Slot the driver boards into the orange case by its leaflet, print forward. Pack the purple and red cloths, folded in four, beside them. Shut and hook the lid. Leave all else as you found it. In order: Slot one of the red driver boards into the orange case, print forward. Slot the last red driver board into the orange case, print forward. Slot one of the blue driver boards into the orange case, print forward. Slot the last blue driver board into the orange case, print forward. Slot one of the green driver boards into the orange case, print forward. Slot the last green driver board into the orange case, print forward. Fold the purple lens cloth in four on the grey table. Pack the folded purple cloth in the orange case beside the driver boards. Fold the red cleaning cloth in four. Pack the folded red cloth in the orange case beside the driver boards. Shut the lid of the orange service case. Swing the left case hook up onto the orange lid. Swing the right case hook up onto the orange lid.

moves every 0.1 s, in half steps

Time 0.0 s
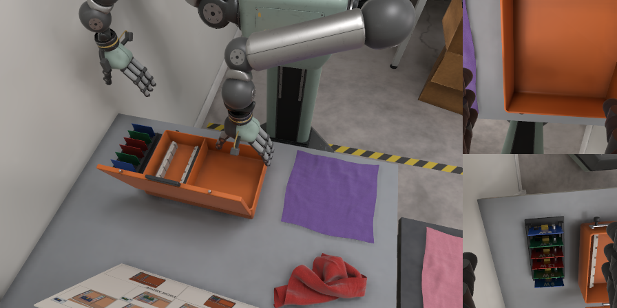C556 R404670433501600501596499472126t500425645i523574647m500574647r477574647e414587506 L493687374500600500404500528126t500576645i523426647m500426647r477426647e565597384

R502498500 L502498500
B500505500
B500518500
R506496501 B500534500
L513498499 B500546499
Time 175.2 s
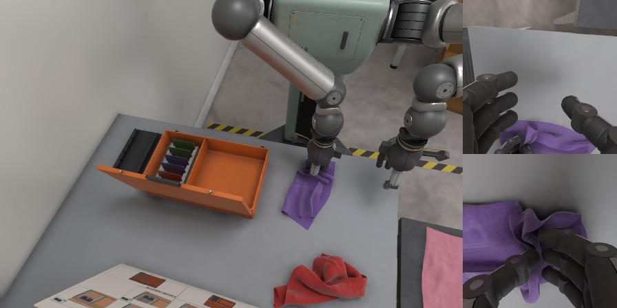C556 R547718376500600500542500591002t500490644i523509646m500509646r477509646e493600405 L590695355500600500471500404045t500532645i523469647m500470647r477470647e656605380

R503484513t500494500i500505500m500505500r500505500
R505484514t500499500i500502500m500502500r500502500
R506488512t500496500i500505500m500504500r500505500
R504492511t500494500i500507500m500507500r500507500
R502496509t500490500i500510500m500510500r500510500
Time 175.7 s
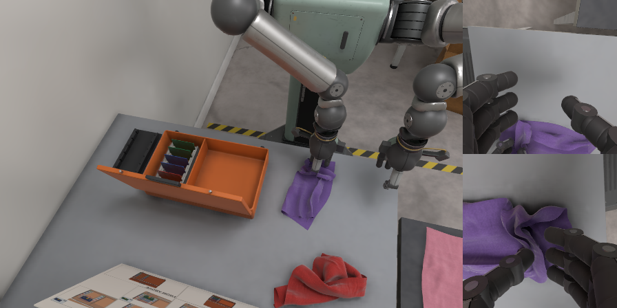C556 R549714379500600500542500591013t500484645i523515646m500514646r477515647e493598406 L590695355500600500471500404045t500532645i523469647m500470647r477470647e656605380

Rt500488500i500511500m500511500r500511500
Rt500488500i500512500m500512500r500512500
Rt500487500i500512500m500512500r500512500
Rt500487500i500512500m500512500r500512500
Rt500499500i500500501m500499500r500499500
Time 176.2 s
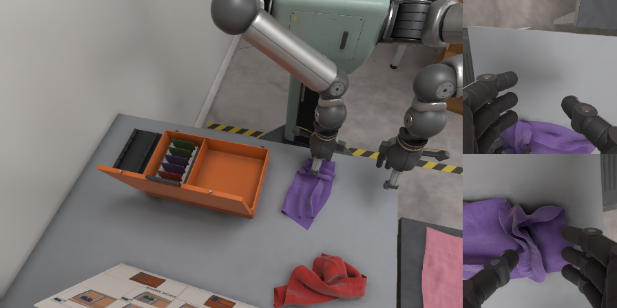C556 R549714379500600500543500591046t500468645i523531646m500531646r477531647e493598406 L590695354500600500471500404045t500532645i523469647m500470647r477470647e656605380

Rt500499500i500500501m500500501r500499500
Rt500498500i500502500m500502500r500502500
Rt500493500i500507500m500508500r500508500
hold
Rm500504500
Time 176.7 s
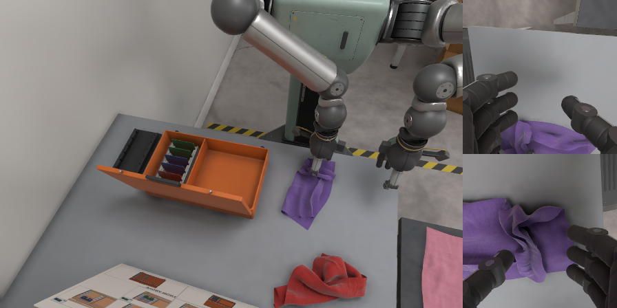C556 R549714379500600500543500591056t500463645i523536647m500536647r477536647e493598406 L590695355500600500471500404045t500532645i523469647m500470647r477470647e656605380

hold
hold
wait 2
R503500497500498498500
R508502492502496499500
R508508492502494499500
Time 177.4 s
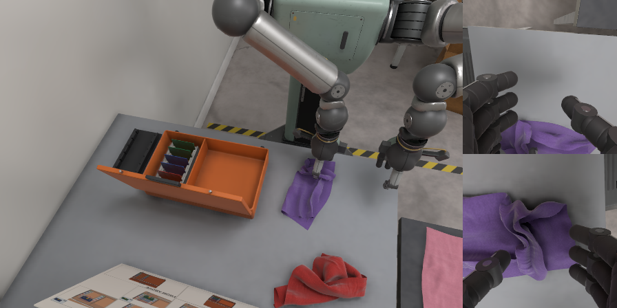C556 R550715378501600501541499591060t500460645i523538647m500538647r477538647e493599406 L590695355500600500471500404045t500532645i523469647m500470647r477470647e656605380

R508512492502494499500
R505514495
R502516500500498500500
R499518504
R500514502
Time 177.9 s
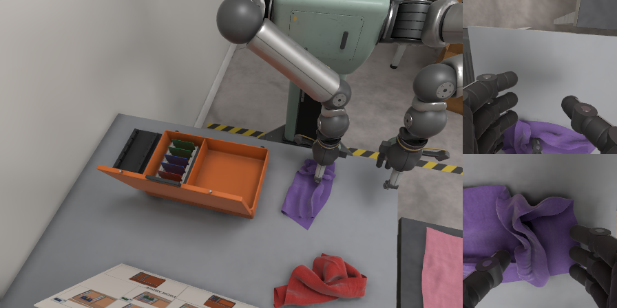C556 R551720377501600502538498592059t500461645i523538647m500538647r477538647e495602404 L590695355500600500471500404045t500532645i523469647m500470647r477470647e656605380

R500508500
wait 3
R497502503
R498504501
hold
Rt500499500
hold
hold
R499502504t500501500i500499500
Rt500506500i500497500m500497500r500497500
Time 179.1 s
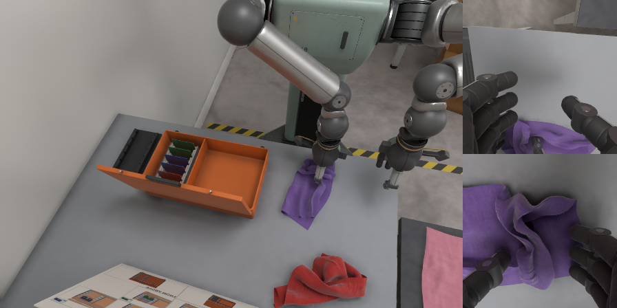C556 R551721377501600501538498592059t500461645i523538647m500538647r477538647e496603403 L590695355500600500471500404045t500532645i523469647m500470647r477470647e656605380

Rt500511498i500494499m500494499r500494499
Rt500514498i500492499m500493499r500493499
Rt500514497i500492499m500492499r500493499
R498502500t500508499i500493500r500494500
R497500497i500494500m500495500r500495500
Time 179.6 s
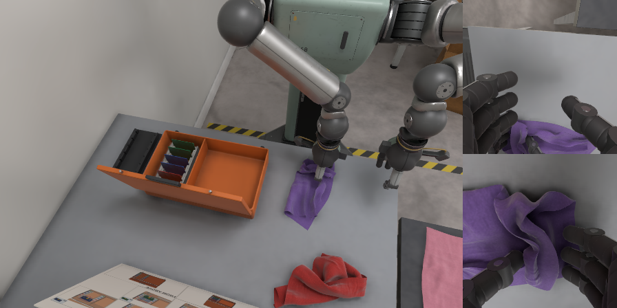C556 R551721377501600502538497592035t500476643i523531646m500528646r477529646e496604403 L590695355500600500471500404045t500532645i523469647m500470647r477470647e656605380

R497500497t500500501
R497500497m500499500
R497500497t500497501i500498500m500501500r500501500
Rt500496502m500501501r500501501
R496500499
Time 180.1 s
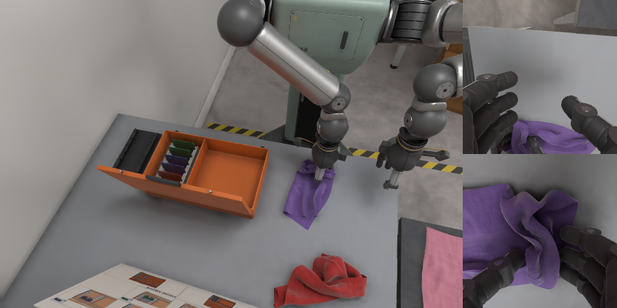C556 R551721376501600502538497592035t500475644i523528646m500528646r477528646e495604403 L590695355500600500471500404045t500532645i523469647m500470647r477470647e656605380

R497502497t500498502i500497501m500498501r500498501
R497502497t500501500i500499500m500499500r500499500
R497502497t500506499i500496499m500496499r500496499
R497502497t500512496i500493498m500493498r500493498
R497502497t500511497i500493499
